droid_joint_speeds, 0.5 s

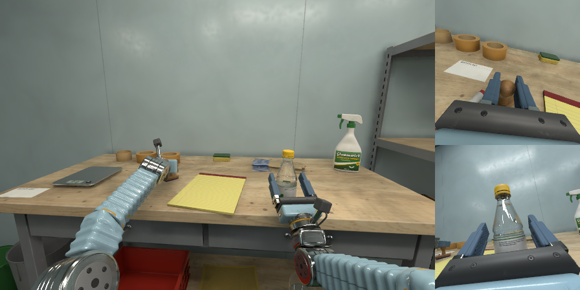R joints -53 16 -44 114 -3 -66 173, 619 -145 999, 83 11 54, 13 -99 0, 80. L joints -3 42 11 38 128 -27 24, 836 275 967, 97 10 -21, 10 -100 -1, 30. Torso joints 249. Camera 66 8 1207, 98 9 -20, 9 -100 0

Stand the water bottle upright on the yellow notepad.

[-0.11, -0.21, 0.01, -0.03, 0.11, 0.63, -0.22, 0.15, 0.00, 0.00, 0.00, 0.00, 0.00, 0.00, 0.00, 1.00, 0.000]
